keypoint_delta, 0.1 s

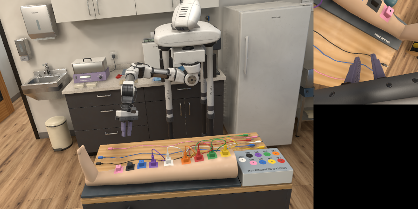R -220 671 1134, -13 93 -35, -73 -33 -60, 25. Base. Camera 1712, -4 42 91, 100 9 0

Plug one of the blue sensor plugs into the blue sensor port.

R472516495462504540478504525
